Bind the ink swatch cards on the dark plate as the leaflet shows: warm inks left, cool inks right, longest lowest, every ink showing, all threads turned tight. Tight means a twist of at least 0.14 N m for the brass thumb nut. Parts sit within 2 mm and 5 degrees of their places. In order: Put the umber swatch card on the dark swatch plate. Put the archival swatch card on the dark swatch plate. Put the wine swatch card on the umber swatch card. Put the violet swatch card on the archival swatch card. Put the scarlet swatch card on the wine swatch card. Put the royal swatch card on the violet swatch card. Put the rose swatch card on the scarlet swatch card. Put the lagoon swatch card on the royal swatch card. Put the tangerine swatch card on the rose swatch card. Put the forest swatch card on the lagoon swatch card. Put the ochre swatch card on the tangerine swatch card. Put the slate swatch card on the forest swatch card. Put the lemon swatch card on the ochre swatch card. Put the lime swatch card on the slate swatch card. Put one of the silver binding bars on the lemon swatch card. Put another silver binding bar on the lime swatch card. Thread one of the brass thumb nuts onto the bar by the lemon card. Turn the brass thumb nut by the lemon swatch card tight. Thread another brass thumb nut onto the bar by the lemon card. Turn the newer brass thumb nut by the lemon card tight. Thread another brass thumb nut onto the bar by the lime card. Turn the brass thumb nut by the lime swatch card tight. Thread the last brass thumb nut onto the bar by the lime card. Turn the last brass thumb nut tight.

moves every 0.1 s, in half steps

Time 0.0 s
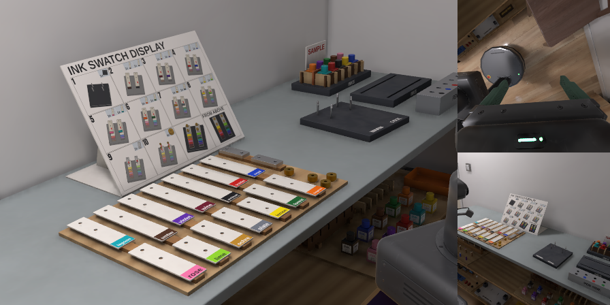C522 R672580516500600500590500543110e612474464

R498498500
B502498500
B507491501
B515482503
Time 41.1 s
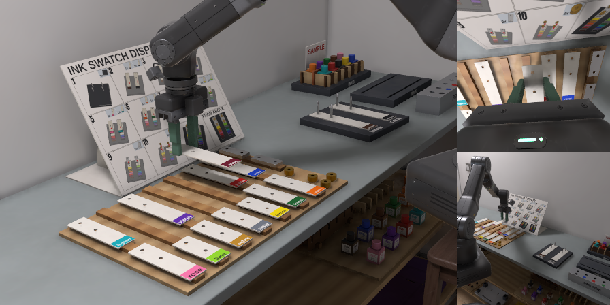C522 R476628557500600500564500577039e539508527

R575498577
R574498579
R574498579500502498500
R574498579
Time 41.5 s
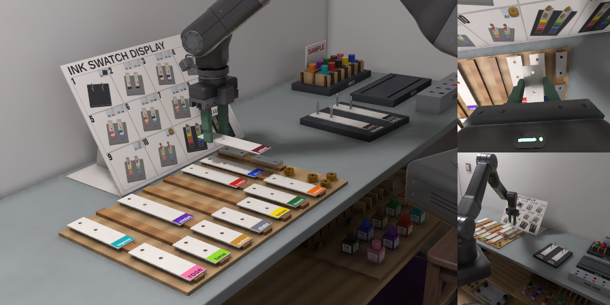C522 R492628574500600499565501576039e546504537

R574498579502502500500
R576498580502502500500
R577498578
R575498577500502500500
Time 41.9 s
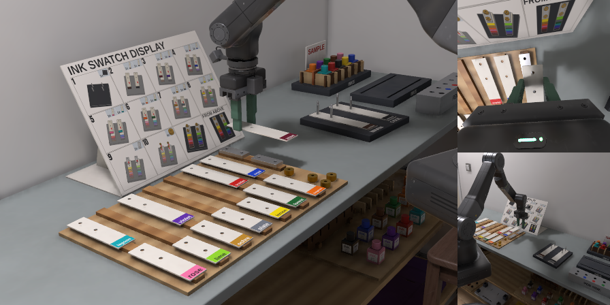C522 R508628592500600500566500575039e553501548

R574498579
R574498579500502500500
R574498579
R574498579502502498500
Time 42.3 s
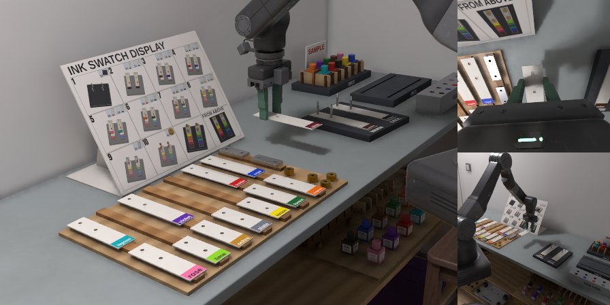C522 R524628609499600499567501575039e561501558

R574498579502502498500
R574498579500502500500
R574498579500502500500
R575500577
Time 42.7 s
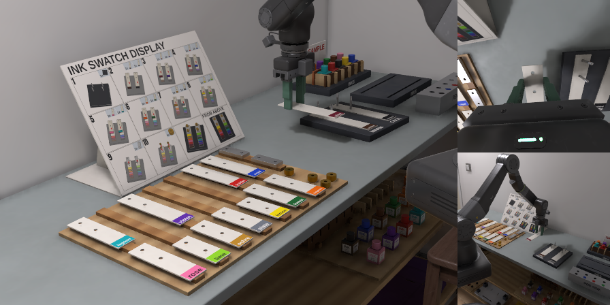C522 R538628624499600499568501574039e569503569

R575500577502502498500
R571498577
R564502569500502500500
R554508557
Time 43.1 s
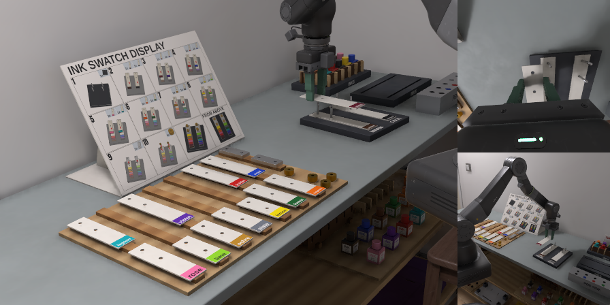C522 R555629643500600500569500573039e577506579

R538514538500502500500
R523520521
R509516508
R502508502
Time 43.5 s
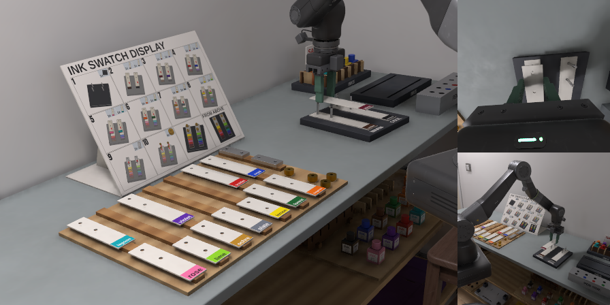C522 R560632649500600500569501572039e579510584

R500502498
R500500498
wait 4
R500500498
hold
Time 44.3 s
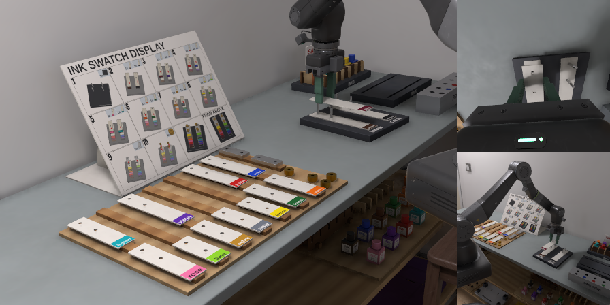C522 R560633649500600500569500572039e579510584

hold
R500498498
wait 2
R500500498
R501502496
R501508496
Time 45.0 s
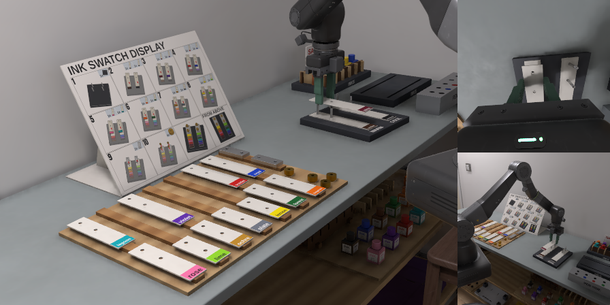C522 R560633648500600500569500572039e579510584

R500514498
R502516500
R502514500
R500508498
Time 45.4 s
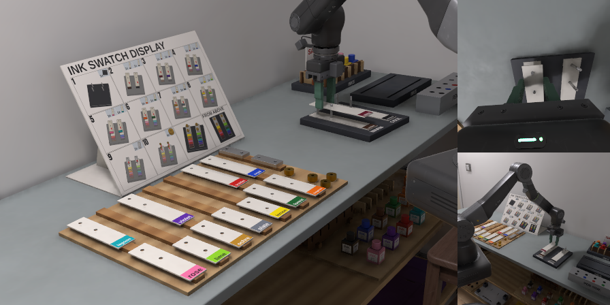C522 R560636648500600500569500572039e578512585

R498504498
R496502497
hold
R498500498
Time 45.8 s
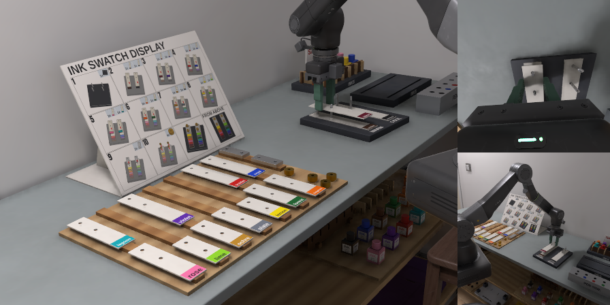C522 R560638648500600500569500572039e578513585

R498504498
hold
hold
hold
R500504498
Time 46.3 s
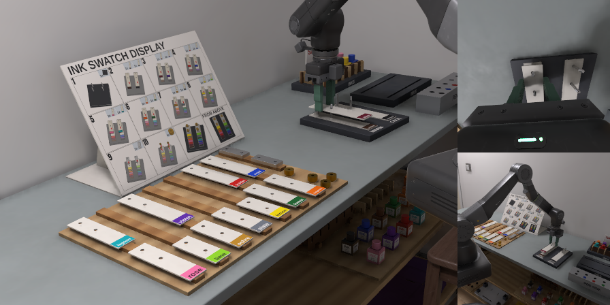C522 R560638648500600500569500572039e577513586

R502510498
R502518498
R500520498
R500516498
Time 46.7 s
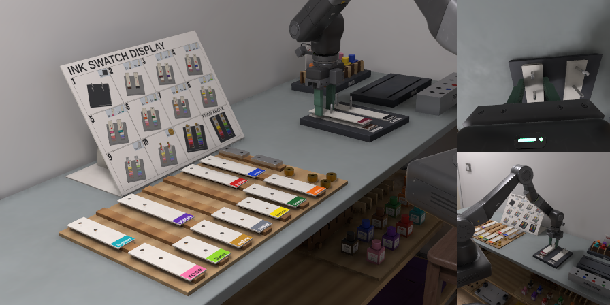C522 R560642648500600500569500572039e577515587

R500508498500500500510
R500502498500500500508
hold
hold
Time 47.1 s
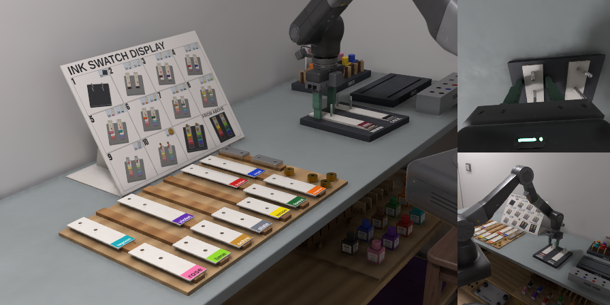C522 R560643648500600500569500572049e576516587

hold
hold
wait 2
R502490498
R502478498
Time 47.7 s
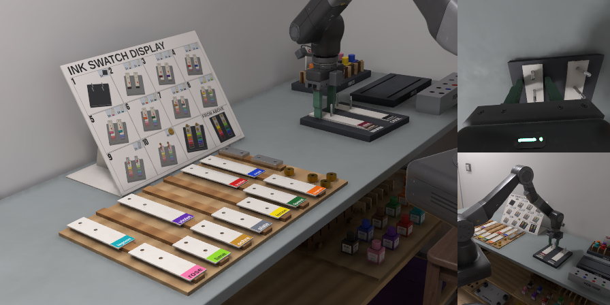C522 R560642648500600500569500572047e577516587

R500458498
R499442496
R492440488
R482452476
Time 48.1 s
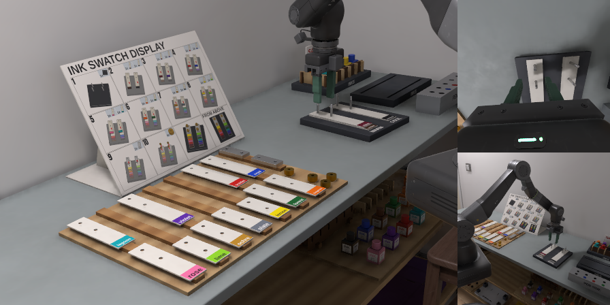C522 R560632647500600500569500572047e579509583

R463472458
R447488439500498500500
R433498424
R428498419
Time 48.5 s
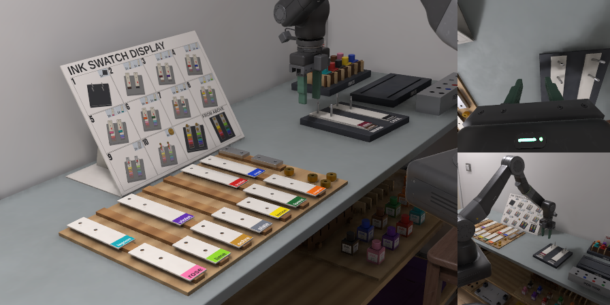C522 R547628633500600500569500573047e574504574

R426498417500498500500
R426498417
R427498415
R429500415500498500500
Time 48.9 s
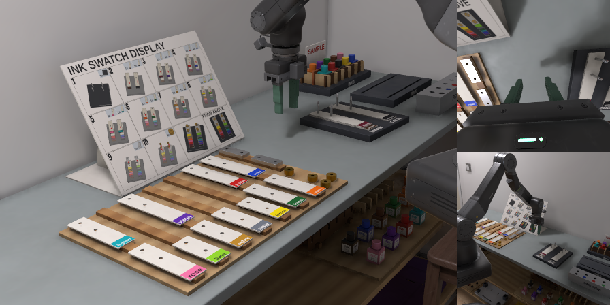C522 R530628615500600500568500573047e565502563

R428500417
R426498419500498502500
R426498417
R428498417
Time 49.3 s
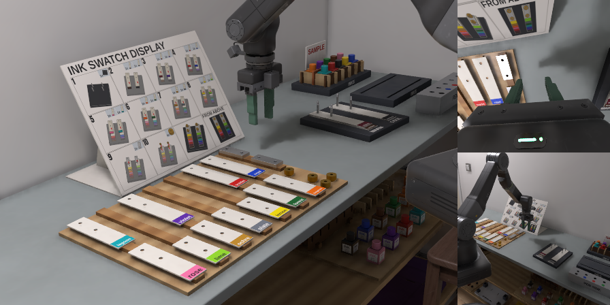C522 R514628598500600501567500574047e557501553

R428498417498498500500
R428498417
R428498417500498502500
R428498417500498502500
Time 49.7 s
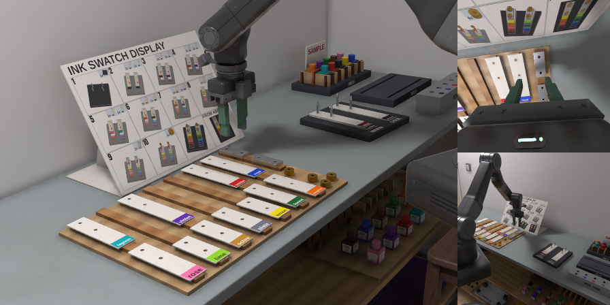C522 R500628582500600500566500575047e549502542

R428498417
R428500417500498500500
R428498417
R428498417
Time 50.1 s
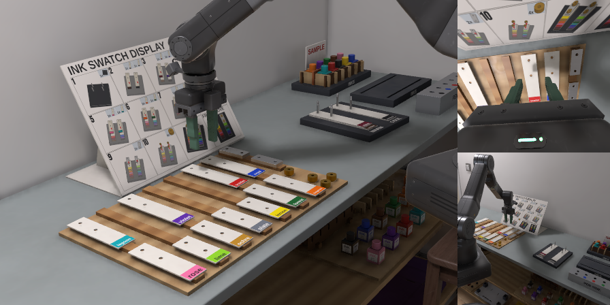C522 R481628562500600501565499576047e542506531

R428498417498498502500
R428498417
R428498417500498502500
R430498417
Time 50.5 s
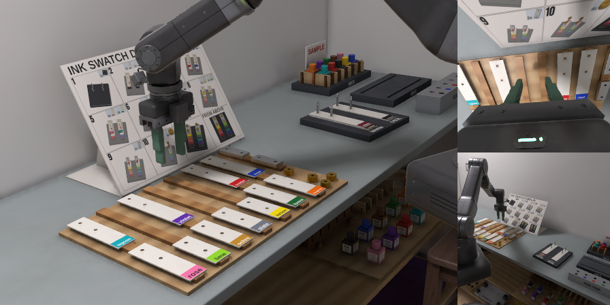C522 R465628544500600500564500577047e535512521

R432500420500498500500
R437506427
R448520441500498502500
R465534459
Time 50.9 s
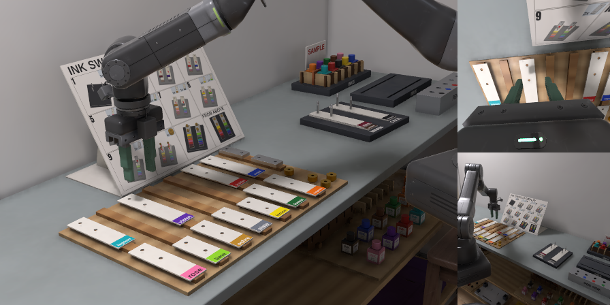C522 R452632530500600501563499577047e529521512

R482544478
R493544493
R500534498
R502520500
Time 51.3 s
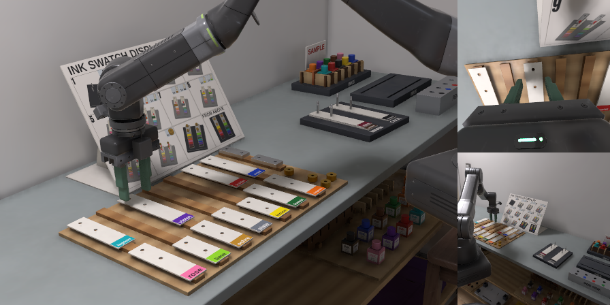C522 R450640528500600500563500577047e525527511

R504508501
hold
hold
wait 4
R504498501
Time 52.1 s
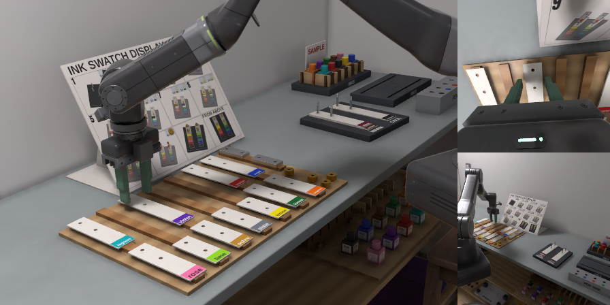C522 R451641528500600500563500578047e525528511

hold
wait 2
R502500500
R502504500
R502512500
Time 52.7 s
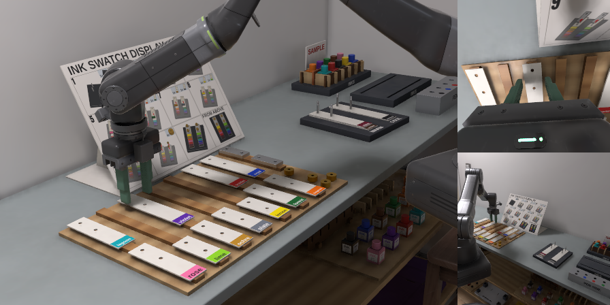C522 R451641528500600500563500577047e524528511

R502516500
R502512498
R502506498
hold
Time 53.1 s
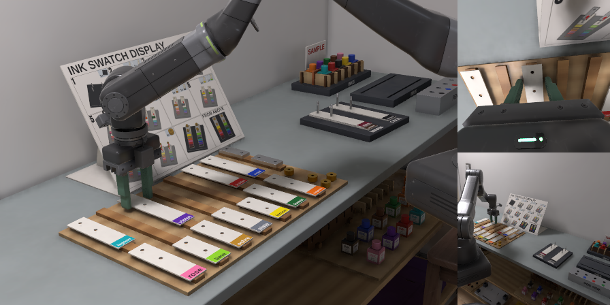C522 R451644528500600500563500577047e524530511

R502500500
R502498500500500500460
R502498500500500500460
R502498500500500500460
hold
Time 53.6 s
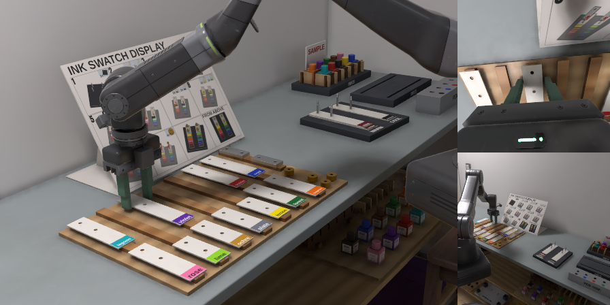C522 R451645528500600500563500578039e523530511

R502498498500500500460
hold
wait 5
R502490500
R502478500
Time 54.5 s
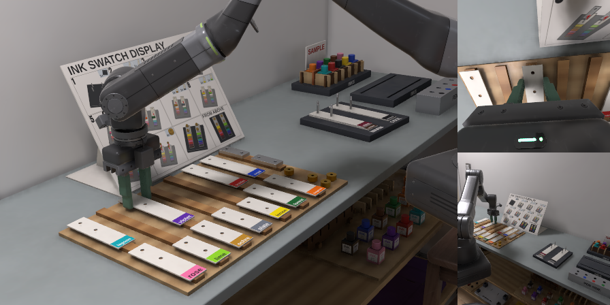C522 R451644528500600500563500578039e524530511

R506456503
R511440508
R524434523
R539442540
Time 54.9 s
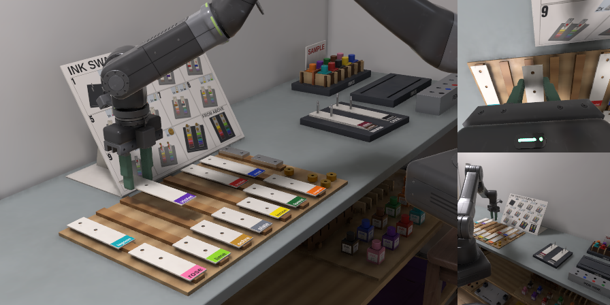C522 R453633531500600500563500578039e528522512

R556462560
R568482572500502500500
R572494579
R574498579500502498500
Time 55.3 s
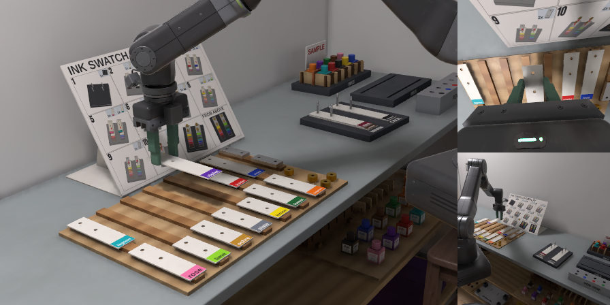C522 R466628545499600500564500577039e535512520

R576498580
R576498580500502500500
R576498582
R576498582
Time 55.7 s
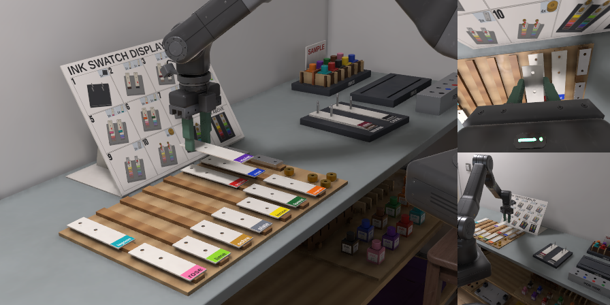C522 R483628563500600500565501576039e542506531

R576498580
R574498579502502498500
R574498579
R576498580500502500500
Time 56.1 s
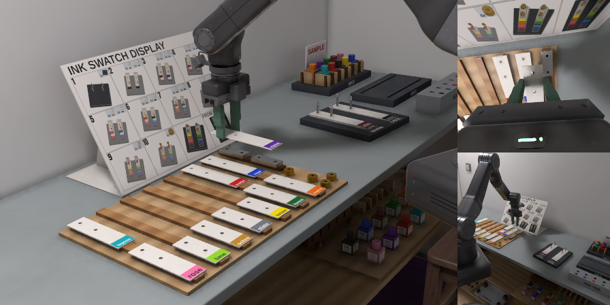C522 R498628580500600500565500576039e549502541

R576498580
R576498580500502500500
R576498580
R574498581
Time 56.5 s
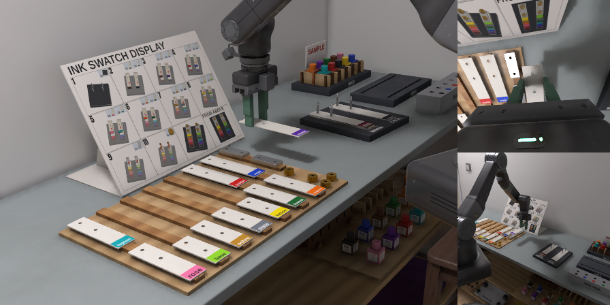C522 R515628598500600499566501575039e557501552

R574498581
R576498580502502498500
R576498580
R574498579500502500500
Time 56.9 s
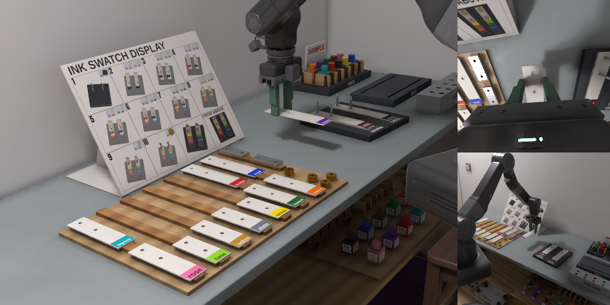C522 R529628613500600500567500574039e564501562

R574498579500502500500
R576498580
R574498579500502500500
R574500579
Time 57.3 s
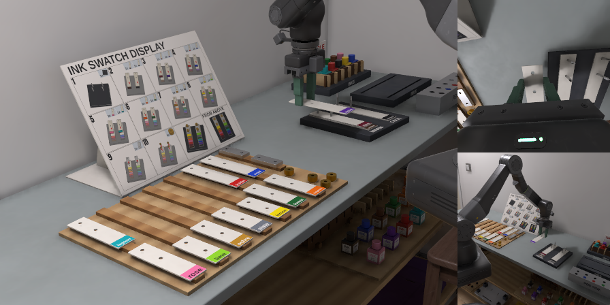C522 R545628631500600500568500574039e573504573

R574498579
R574498579502502498500
R574498579
R573500577
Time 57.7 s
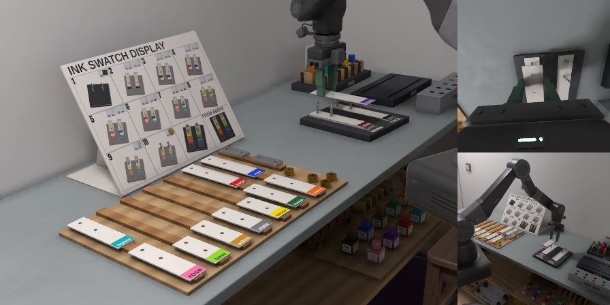C522 R563628650500600500569500573039e581508583

R566504570
R556506560500502500500
R537514540
R522520523
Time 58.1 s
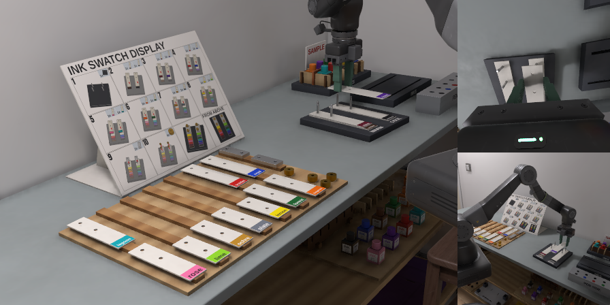C522 R575630663500600499569501572039e587514591

R509516508
R504508501
R500502498
hold
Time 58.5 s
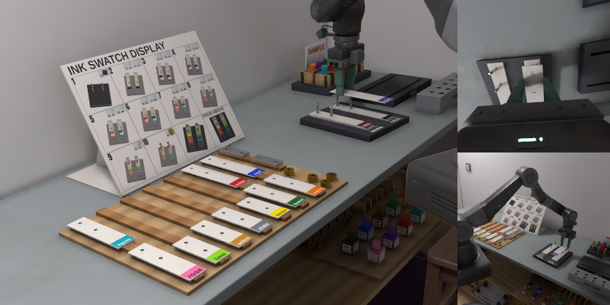C522 R576633665500600500569500572039e588516593

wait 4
R499498496
hold
hold
hold
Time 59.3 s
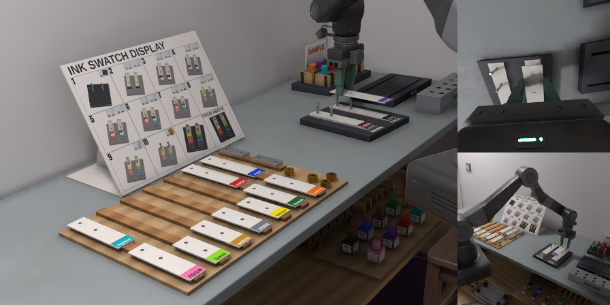C522 R576633664500600500569500572039e588516593

R498502498
R498504500
R500508500
R500512498
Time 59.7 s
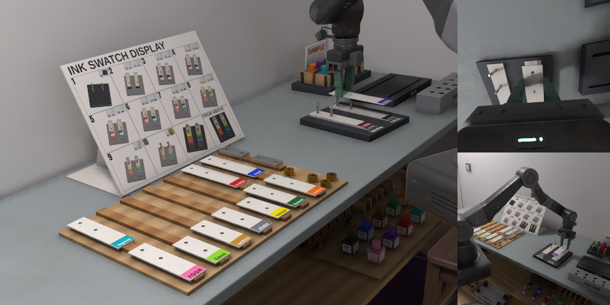C522 R576634665500600500569500572039e587517593

R498516498
R496516497
R500510498
R503504496
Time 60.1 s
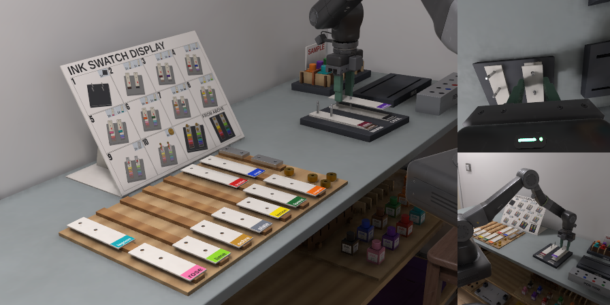C522 R576637665500600500569500572039e587519594

R505502497
R507502497500500500500
R505504497
R503504496
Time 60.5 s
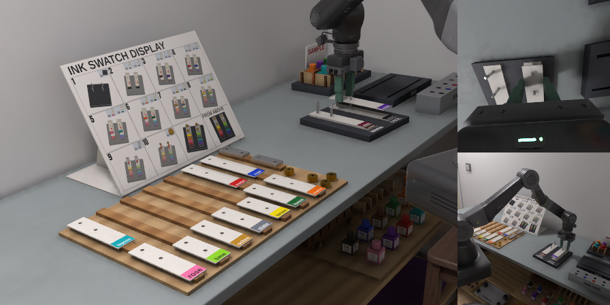C522 R576637665500600500569500572039e587519594

R503504496
hold
hold
hold
R500504498
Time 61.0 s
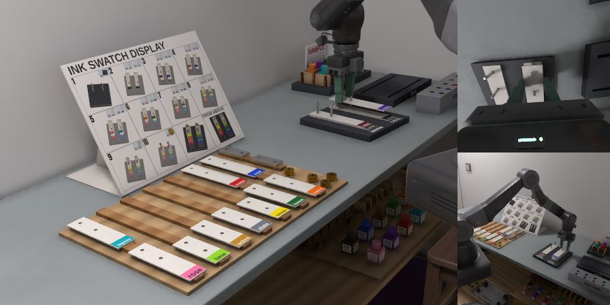C522 R576638665500600500569500572039e587519594

R498510498
R498518498
R500522498
R500516498
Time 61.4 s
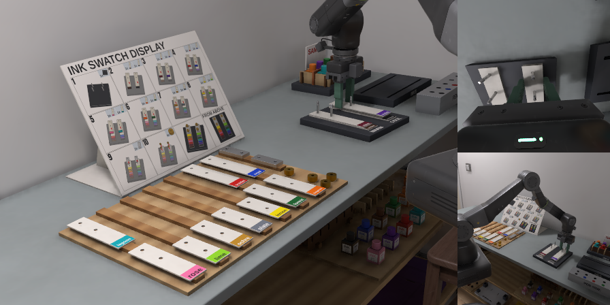C522 R576642664500600500569500572039e586521596

R500508498500500500510
R500502498500500500508
hold
hold
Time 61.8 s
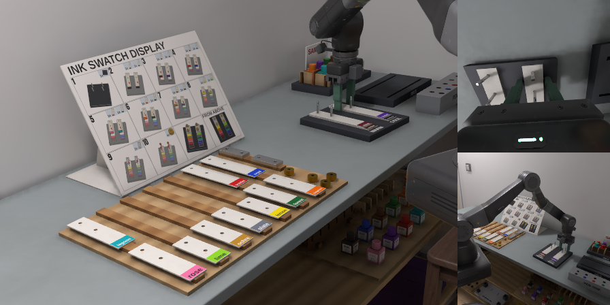C522 R576643664500600500569500572047e586522596

hold
hold
R500488498
R500476498
R500456498
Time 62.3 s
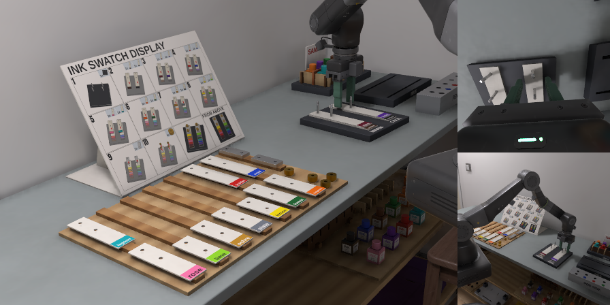C522 R576640664500600500569500572047e586521595

R499442496
R490440490
R480452478
R461472458500498500500
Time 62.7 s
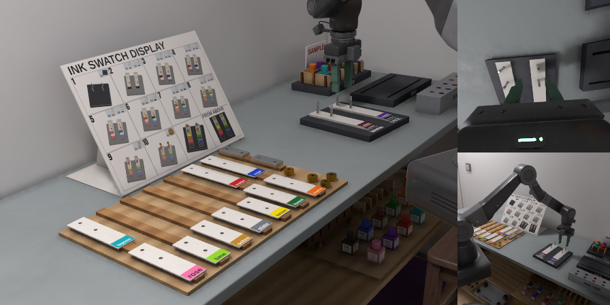C522 R573629661500600500569500572047e587513590

R445488438
R431498426
R426498421500498500500
R424498418
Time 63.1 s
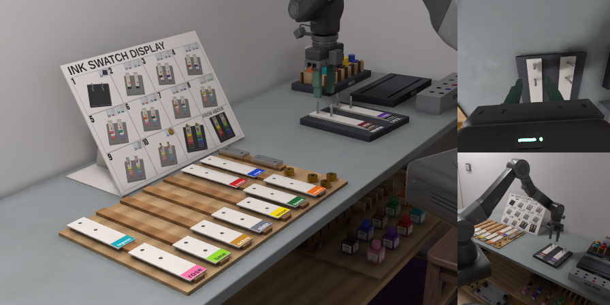C522 R560628648500600500568500573047e579507581

R424498416500498500500
R424500416
R424498418500498502500
R426498419
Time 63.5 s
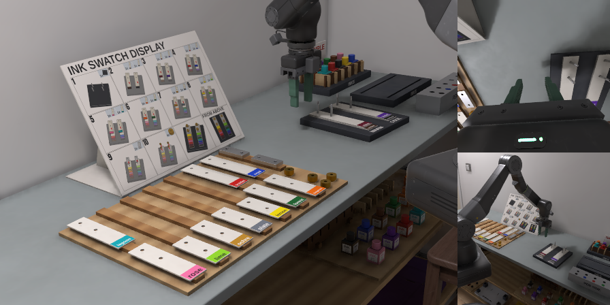C522 R543628630500600500567500574047e570503571

R426498419500498500500
R424498418500498500500
R426500419
R426500419500498502500
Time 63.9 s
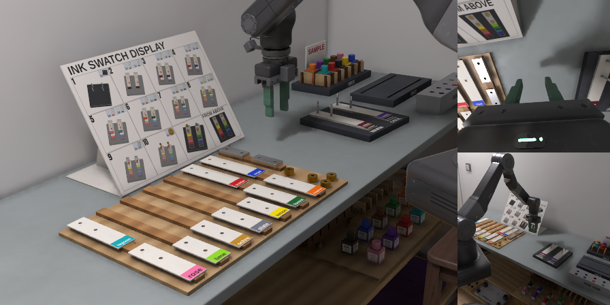C522 R524628611500600501567499575047e562502560

R426498419
R426498419498498500500
R426498419498496500500
R426500419
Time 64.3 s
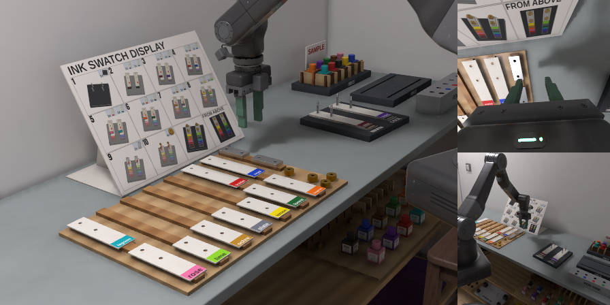C522 R507628593501600500565499576047e554502550

R426498419500498502500
R426498419
R426498421
R427500423500498502500
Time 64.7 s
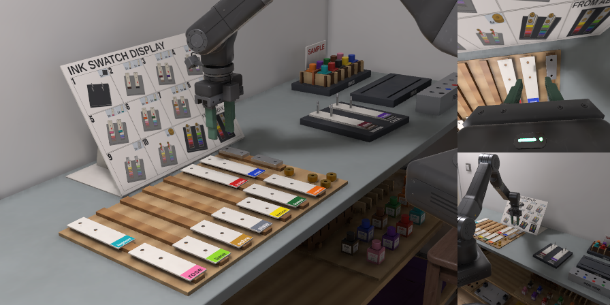C522 R491628576500600500564500577047e546504539

R435504426
R448518441500498500500
R465534461
R482546478
